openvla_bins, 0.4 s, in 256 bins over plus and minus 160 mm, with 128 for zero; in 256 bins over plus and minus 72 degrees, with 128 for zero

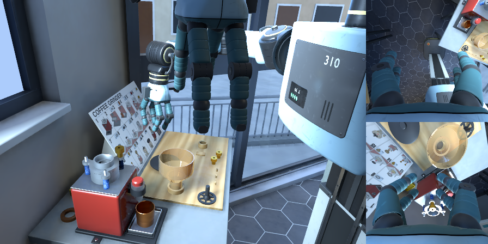R -90 5 836, -12 93 35, 66 34 -67, 37, tips 19 -27 131, 19 26 131, -19 27 131, -19 -26 131. L 25 -31 308, -3 91 42, -17 -42 89, 112, tips 19 66 131, 19 -66 131, -19 -66 131, -19 66 131. Base. Camera 605, 3 -91 -42

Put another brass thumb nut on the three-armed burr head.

183 132 181 130 64 99 85 128 128 128 128 128 128 128 128 128 128 128 128 128 128 128 128 128 128 255 128 128 128 128 128 128 128 128 128 128 128 128 128 128 128
